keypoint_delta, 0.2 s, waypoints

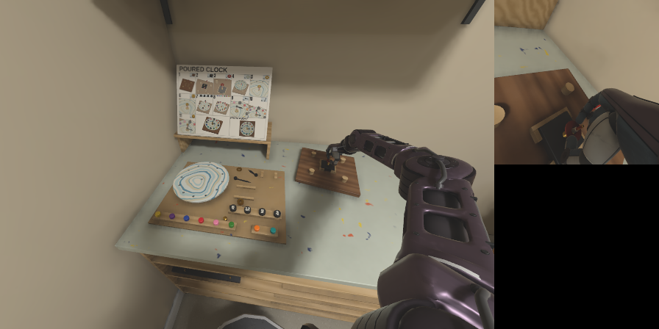R 369 476 563, 1 100 -1, -3 1 100, 12, tips 15 22 91, 15 55 92, 5 38 53, -8 35 47, -18 35 42. Base. Head -18 41. Camera 532, 0 66 75, 100 0 0

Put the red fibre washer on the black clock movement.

R500506500500500512500500489t500505498i501494498m500500500r500499501l500500500 B500500500 E501500
